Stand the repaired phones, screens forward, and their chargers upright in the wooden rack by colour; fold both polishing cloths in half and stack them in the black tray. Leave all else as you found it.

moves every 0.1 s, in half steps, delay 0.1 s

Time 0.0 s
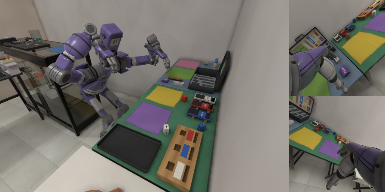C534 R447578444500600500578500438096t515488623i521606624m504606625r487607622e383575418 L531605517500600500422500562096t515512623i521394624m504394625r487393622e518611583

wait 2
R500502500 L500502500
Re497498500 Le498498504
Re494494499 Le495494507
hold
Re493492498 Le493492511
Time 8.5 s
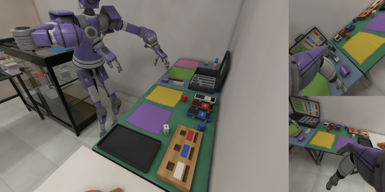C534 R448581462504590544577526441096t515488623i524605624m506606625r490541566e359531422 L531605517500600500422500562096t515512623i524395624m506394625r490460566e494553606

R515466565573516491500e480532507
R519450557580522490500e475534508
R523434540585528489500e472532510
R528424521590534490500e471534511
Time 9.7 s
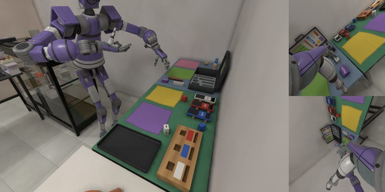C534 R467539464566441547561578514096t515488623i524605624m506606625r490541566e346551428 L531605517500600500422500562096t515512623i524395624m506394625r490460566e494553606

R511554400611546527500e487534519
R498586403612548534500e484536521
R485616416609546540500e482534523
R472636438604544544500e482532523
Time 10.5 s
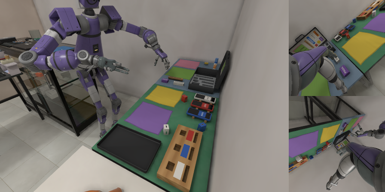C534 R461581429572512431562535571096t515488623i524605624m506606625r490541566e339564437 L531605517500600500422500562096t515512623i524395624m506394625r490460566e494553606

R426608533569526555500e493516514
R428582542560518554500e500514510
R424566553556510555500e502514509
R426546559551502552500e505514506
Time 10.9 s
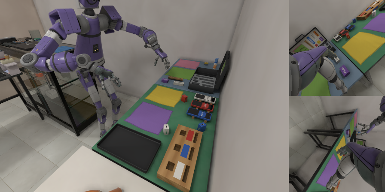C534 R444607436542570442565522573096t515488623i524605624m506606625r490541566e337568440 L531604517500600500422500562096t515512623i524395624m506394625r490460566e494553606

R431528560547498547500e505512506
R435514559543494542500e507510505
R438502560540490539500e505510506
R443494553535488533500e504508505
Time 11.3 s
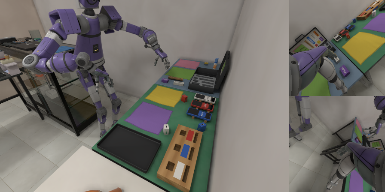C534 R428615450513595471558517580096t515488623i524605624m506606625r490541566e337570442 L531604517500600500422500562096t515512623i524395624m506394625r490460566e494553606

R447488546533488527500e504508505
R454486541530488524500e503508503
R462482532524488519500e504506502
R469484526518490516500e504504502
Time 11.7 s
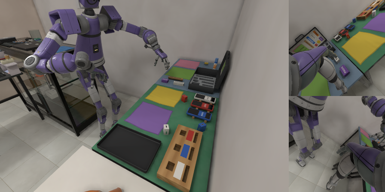C534 R417613460496600493549508587096t515488623i524605624m506606625r490541566e337572443 L531605517500600500422500562096t515512623i524395624m506394625r490460566e494553606

R477486519516492513500e504504502
R483490511512494508500e504504502
R489494506507494505500
R495498504
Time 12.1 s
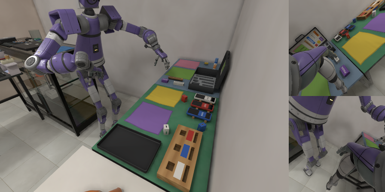C534 R410610466485599506542501591096t515488623i524605624m506606625r490541566e338572443 L531605517500600500422500562096t515512623i524395624m506394625r490460566e494553606

hold
R500500500
hold
Rt500502500i500496501m500498500 L499500498t500498500i500504501m500502500
Rt500507501i500490501m500493500 L484502490497494500500t500493501i500510501m500507500
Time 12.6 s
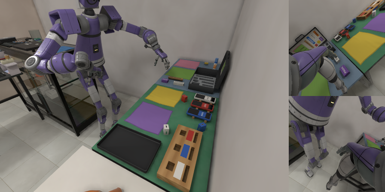C534 R409610466484598507540500592096t515488623i524605624m506606625r490541566e338573443 L531605517500600500422500562096t515512623i524395624m506394625r490460566e494553606

Rt500512501i500486501m500488500 L462504479496486498500t500488501i500514501m500512500
Rt500515501i500488500m500488500 L442506468493480498500t500485501i500512500m500512500
Rt500512500i500496500m500488500 L429506458492474499500t500488500i500511500m500512500
Rt500505500i500496500m500495500 L418508451490470498500t500488500i500511500m500512500
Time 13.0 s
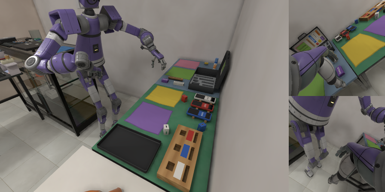C534 R409610466484598507540500592074t515502624i524590626m506593625r490541566e338573443 L522605512501600496415503553074t515498624i524411626m506407625r490460566e493557603

Rt500503500i500497500m500495500 L411508449490468498500t500486500i500511500m500512500e490556435
Rt500507500i500498500m500499500 L410508448489466496500i500504500m500512500e487558425
Rt500501500 L408508446487466497500t500497500i500505500m500505500
Rt500504500i500498500m500498500 L406510446489466499500t500498500m500504500
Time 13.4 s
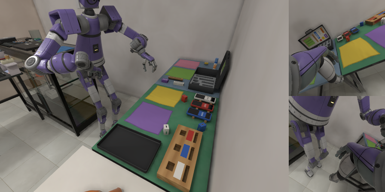C534 R409610466484598507540500592063t515509624i524587626m506588625r490541566e338573443 L504607501505599489405508531047t515483624i524421626m506422625r490460566e491568591

Rt500498500i500499500m500499500 L406508446490466498500t500495499i500504499m500503499
L410508448490468498500t500501500i500501500m500501500e453552399
R500500500502502499500 L419508450490472498500t500497500i500502500m500502500e447544409
L431502448487482497500t500501500i500499500m500500501e394578432
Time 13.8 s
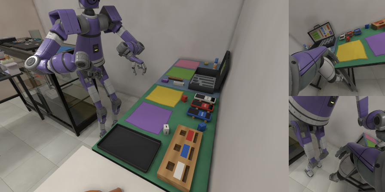C534 R409610466484598507540500592063t515508624i524586626m506587625r490541566e338573443 L485608489510598482401511507042t515482624i524425625m506424625r490460566e483581571

L454504470494486499500e336604462
L471508493500484500500i500499500e363574479
L482508500502488499500e430528485
hold
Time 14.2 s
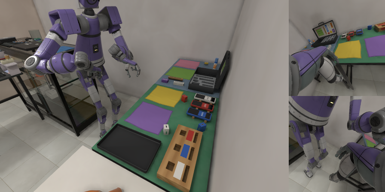C534 R409609466485599507541500591064t515508624i524586626m506587625r490541566e338572443 L476609484512597480401511495042t515482624i524424625m506425626r490460566e458597560

hold
L500502500499500498500
L500500500
hold
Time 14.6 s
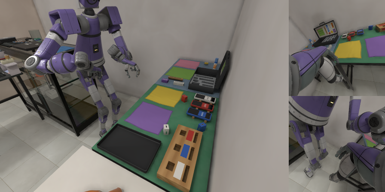C534 R409610466485599507541500591064t515508624i524586626m506587625r490541566e338572444 L475610484513597480401512494042t515482624i524424625m506425626r490460566e455598559

B501499500
B507497500
B515494499
B523491498
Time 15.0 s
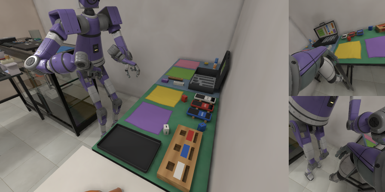C534 R410609465485599507541500591064t515508624i524586626m506587625r490541566e338572443 L476609482513597479401512494042t515482624i524424625m506425626r490460566e456598559

B531487497
B539484497
B546481497
B551478496
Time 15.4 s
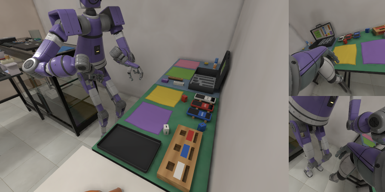C534 R416609452485599507542500591064t515508624i524586626m506587625r490541566e344572431 L483609468513597479401512495042t515482624i524424625m506425626r490460566e463598547

B556476496
B561474495
B565473495
B565473495
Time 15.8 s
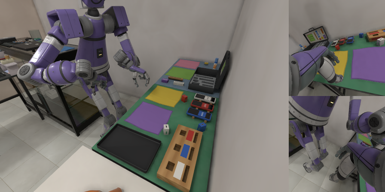C534 R428610428485599508543500590064t515508624i524586626m506587625r490541566e355572410 L495609444513597479401512496042t515482624i524424625m506425626r490460566e475598523

B566473495
B566472495
B566472495
B564473495
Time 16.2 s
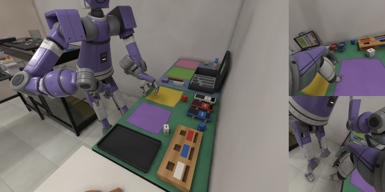C534 R441610401485599508544500590064t515508624i524586626m506587625r490541566e367572384 L508609416513597479401512497042t515482624i524424625m506425626r490460566e489598496

B561475495
B555477496
L498498504500500500500 B551479496
B544481497
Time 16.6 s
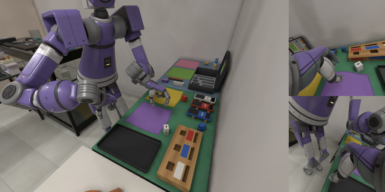C534 R452610377485599508545500589064t515508624i524586626m506587625r490541566e378572360 L519609390512597479401512499042t515482624i524424625m506425626r490460566e501598470

B537485497
B529488498
B522491498
B514494499
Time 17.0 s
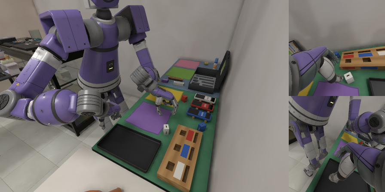C534 R458610362485598508546499589064t515508624i524586626m506587625r490541566e385572344 L526610375512597479401512500042t515482624i524424625m506425626r490460566e509598453

hold
hold
hold
L499500501
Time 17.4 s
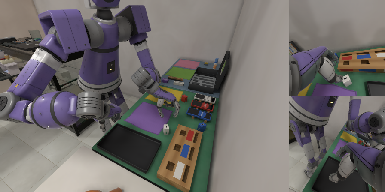C534 R459610360485599508546500589064t515508624i524586626m506587625r490541566e387572341 L527609373512597479401512500042t515482624i524424625m506425626r490460566e511598450

hold
hold
hold
hold
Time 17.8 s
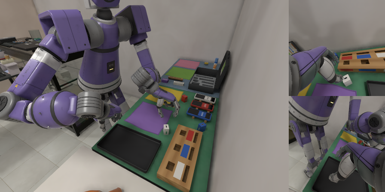C534 R459610360485599508546500589064t515508624i524586626m506587625r490541566e387572341 L527610373512597479401512500042t515482624i524424625m506425626r490460566e511598450

E503508
E512530
E522557
E528573
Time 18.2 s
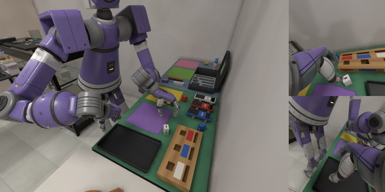C534 R459610360485599508546500589064t515508624i524586626m506587625r490541566e387572341 L526610373512597479401512500042t515482624i524424625m506425626r490460566e511598450

E525567
hold
hold
hold
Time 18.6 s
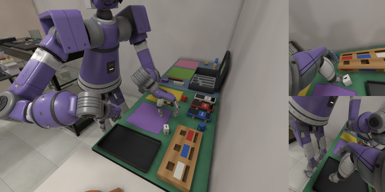C534 R459610360485599508546500589064t515508624i524586626m506587625r490541566e387572341 L527610373512597479401512500042t515482624i524424625m506425626r490460566e511598450

hold
hold
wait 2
L496504505498510497500
L493512510496518495500
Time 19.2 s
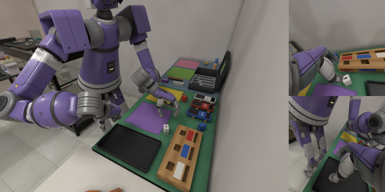C534 R459610360485599508546500589064t515508624i524586626m506587625r490541566e387572341 L526610373512597479401512500042t515482624i524424625m506425626r490460566e511598450

L491528514
L489540513500500500500
L491544509502490503500
L497536502502486503500
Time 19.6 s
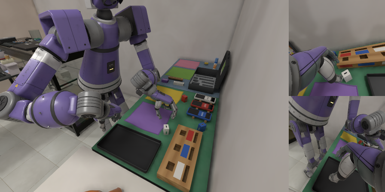C534 R459610360485599508546500589064t515508624i524586626m506587625r490541566e387572341 L524616376512597477401514506042t515482624i524424625m506425626r490460566e511599457

L500522500502488503500
hold
hold
hold
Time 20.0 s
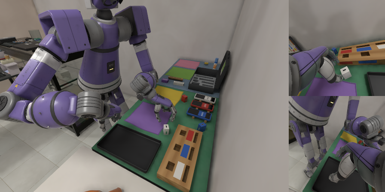C534 R459610360485599508546500589064t515508624i524586626m506587625r490541566e387572341 L524620376512597479401512499042t515482624i524424625m506425626r490460566e508600456

L502508489
L504518478
L502524476e502496486
L503524483
L501522492
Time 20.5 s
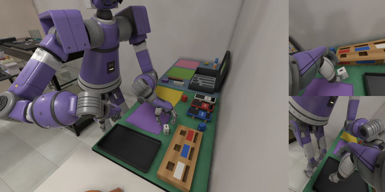C534 R459610360485599508546500589064t515508624i524586626m506587625r490541566e387572341 L525623372512597479401512499042t515482624i524424625m506425626r490460566e507600454

L500522497
L500518500
L500514500
L500508500
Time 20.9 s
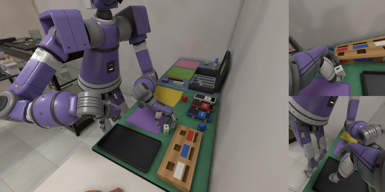C534 R459610360485599508546500589064t515508624i524586626m506587625r490541566e387572341 L525627371512597479401512499042t515482624i524424625m506425626r490460566e507600454

hold
hold
Lt500498500i500503500m500504499
Lt500495500i500505500m500506499
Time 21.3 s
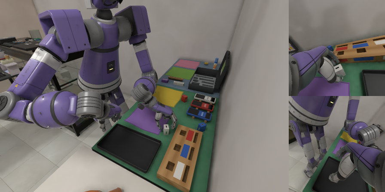C534 R459610360485599508546500589064t515508624i524586626m506587625r490541566e387572341 L525628371512597479401512499042t515482624i524425625m506425626r490460566e507600454

Li500505500
Lt500496500i500505500m500505500
Lt500497500i500505500m500504500
Lt500497500i500505500m500504500
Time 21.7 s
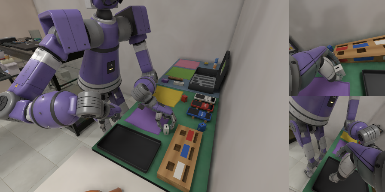C534 R459610360485599508546500589064t515508624i524586626m506587625r490541566e387572341 L525628371512597479401512499031t515477624i524431625m506432625r490460566e507600454

Lt500497500i500505500m500504500
Lt500496500i500505500m501504500
Lt500496500i500505500m501504500
Lt500499500i500503500m500504500
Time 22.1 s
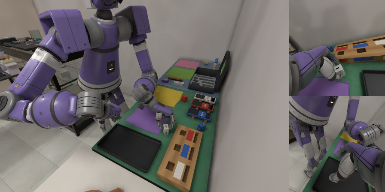C534 R459610360485599508546500589064t515508624i524586626m506587625r490541566e387572341 L525628371512597479401512499022t515474624i524437626m506436625r490460566e507600454

L500498500t500496499i499503499m500502499
L500492500t501484496i498507497m499506497r500500498
L499484498499504498500t502474491i498512495m499510495r500500497
L498472487493512500500t503472490i498513495m499511495
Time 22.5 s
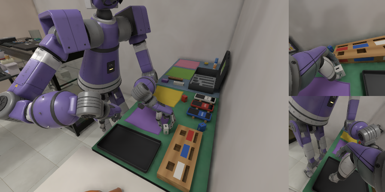C534 R459610360485599508546500589064t515508624i524586626m506587625r490541566e387572341 L525628371512597479401512499020t515473624i523438625m506438625r490460566e507600454

L496464471488520501500t503472490i498514496m500512495r500500497
L496458446486526501500r500500497
L493460426486526498500t503473490i498514495e520486463
L492464407486524495500r500499497e516482447
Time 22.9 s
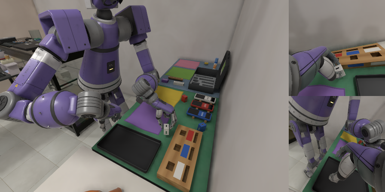C534 R459610360485599508546500589064t515508624i524586626m506587625r490541566e387572341 L524620363508595470402513513018t515472624i523438626m507438625r490459561e509599453

L492470397485522493500e510480439
L494476396484522492500e504478440
L495484398485520489500r500499497e503476443
L498492412486518488500
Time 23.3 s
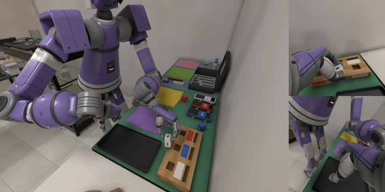C534 R459610360485599508546500589064t515508624i524586626m506587625r490541566e387572341 L523614341508591459406520528018t515471624i523438625m507438625r490458559e512594441

L498500430488516487500
L499506451489514485500
L499510468489512485500
L498510484493508490500
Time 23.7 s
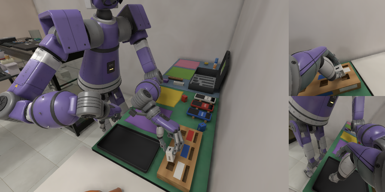C534 R459610360485599508546500589064t515508624i524586626m506587625r490541566e387572341 L523614327512587451412532536018t515471624i523438625m507438625r490458556e512591433

L499504496
L500500500499500498500
hold
hold
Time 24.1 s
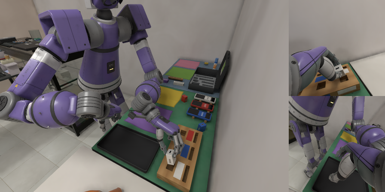C534 R459610360485599508546500589064t515508624i524586626m506587625r490541566e387572341 L522614326514585449414536537018t515471624i523438625m507438625r490458556e512591433

hold
L502504499498500504500
L502508496497498507500
L502512496497498510500
L499510496497500510500
